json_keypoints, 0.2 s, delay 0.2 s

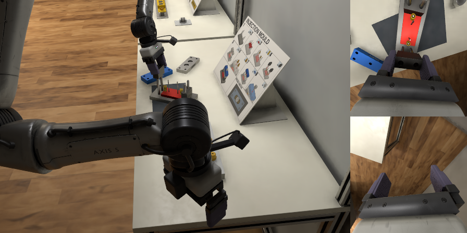R 308 -429 275, 9 4 -100, 71 -70 3, 94. L 114 310 143, 28 -9 -96, -32 -95 -1, 56. Base. Camera 327 -777 738, -11 78 -61, 99 11 -4
{"right": {"points": [297.6, -433.9, 394.5, 267.3, -389.0, 273.2, 348.4, -469.0, 276.8]}, "left": {"points": [79.8, 320.4, 257.6, 101.7, 274.2, 142.6, 125.5, 346.0, 143.2]}, "base": [0.0, 0.0, 0.000]}

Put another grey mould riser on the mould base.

{"right": {"points": [297.6, -433.9, 394.5, 267.3, -388.9, 273.2, 348.4, -468.9, 276.8]}, "left": {"points": [81.9, 322.5, 251.1, 104.1, 280.1, 136.3, 125.5, 342.4, 136.3]}, "base": [0.0, -0.1, 0.000]}
